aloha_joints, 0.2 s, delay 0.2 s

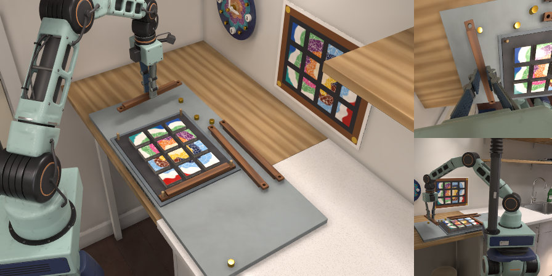R joints -67 43 -7 76 5 61 28, 301 527 106, 0 1 -100, 52 -86 -1, 19. Torso joints 419. Base. Camera 305 -756 1000, 11 75 -65, 99 -14 0
[-1.167, 0.746, -0.117, 1.334, 0.095, 1.062, 0.490, 0.14, 0.419, 0.000, 0.000, 0.000]

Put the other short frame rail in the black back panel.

[-1.142, 0.564, -0.144, 1.681, 0.097, 0.903, 0.520, 0.07, 0.419, 0.000, 0.000, 0.000]
